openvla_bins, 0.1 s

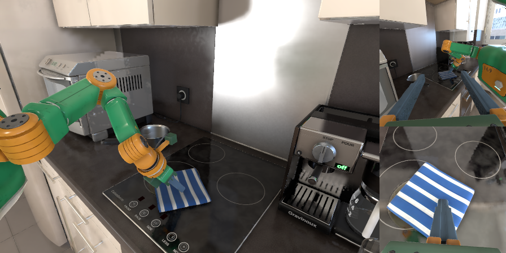R -29 182 627, 42 59 70, 69 30 -66, 0. L -600 -106 602, 100 8 -2, -5 36 -93, 80. Camera 457, 0 -91 -41

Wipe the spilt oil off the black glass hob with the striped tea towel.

124 127 131 128 125 127 0 128 128 128 128 128 128 255
